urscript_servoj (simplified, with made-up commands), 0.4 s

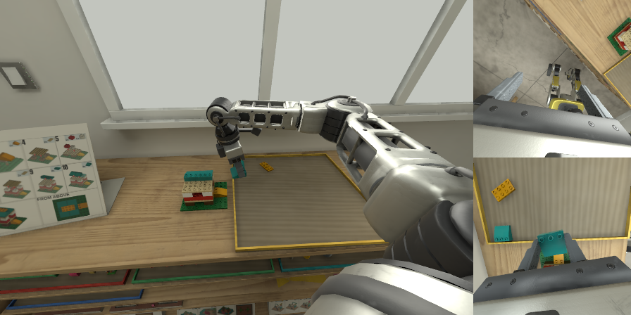R joints 91 48 -91 94 -96 103 -24, 461 -285 117, -9 -24 -97, -94 35 0, 47. L joints -12 141 44 101 144 -97 41, 338 221 397, 0 0 -100, 0 -100 0, 110. Torso joints 387. Base. Head -33 35. Camera 114 -48 457, 69 -45 -57, -54 -84 0
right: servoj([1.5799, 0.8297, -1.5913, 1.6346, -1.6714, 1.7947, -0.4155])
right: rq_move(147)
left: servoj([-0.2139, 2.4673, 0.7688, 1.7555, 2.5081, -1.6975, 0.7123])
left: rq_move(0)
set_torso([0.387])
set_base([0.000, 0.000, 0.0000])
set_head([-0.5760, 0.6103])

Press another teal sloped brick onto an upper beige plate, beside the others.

right: servoj([1.6083, 0.7286, -1.5882, 1.6737, -1.7294, 1.7601, -0.7996])
right: rq_move(170)
set_base([0.000, 0.000, 0.0001])
